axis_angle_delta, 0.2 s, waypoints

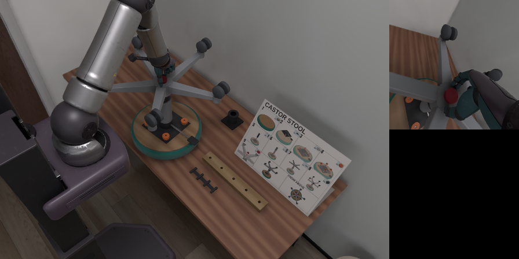R 519 255 363, 0 0 -100, 71 70 0, 54, tips 15 12 124, 24 82 125, 6 81 125, -10 41 65, -21 39 59. Base. Camera -88 -613 1307, 43 47 -77, 75 -67 1

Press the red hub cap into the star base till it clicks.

position: 0.0 0.0 0.8; gripper: 5.4; thumb: 0.0 -0.1 0.0; index: 0.0 0.0 0.0; middle: 0.0 0.0 0.0; ring: 0.0 0.0 0.0; little: 0.0 0.0 0.0
base: 0.0 0.0 0.0
